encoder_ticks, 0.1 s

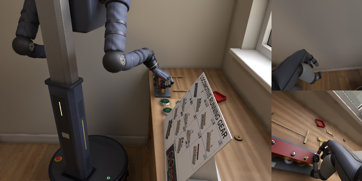R joints -43 12 11 122 -21 -75 86, 202 -421 811, 1 0 -100, 15 -99 0, 18, tips 17 23 106, 17 70 108, 6 44 74, -10 40 63, -22 40 58. L joints -46 -8 11 114 -27 -39 50, 204 317 749, 0 0 -100, -70 -72 0, 10, tips 15 -29 124, 15 -64 126, 6 -44 74, -10 -40 66, -22 -39 59. Torso joints 822. Base. Camera -894 -719 1418, 80 34 -49, 40 -92 1
1564,2184,2178,3437,1810,1190,3028,18,17,23,106,17,70,108,6,44,74,-10,40,63,-22,40,58,1528,1956,2174,3346,1742,1603,2613,10,15,-29,124,15,-64,126,6,-44,74,-10,-40,66,-22,-39,59,822,0,0,2048

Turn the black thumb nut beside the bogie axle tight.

1497,2261,2165,3439,1850,1309,2983,18,17,23,106,17,70,108,7,44,73,-10,40,65,-22,40,59,1529,1954,2174,3344,1739,1606,2614,10,15,-29,124,15,-64,125,6,-44,74,-10,-40,66,-21,-39,59,823,0,0,2048
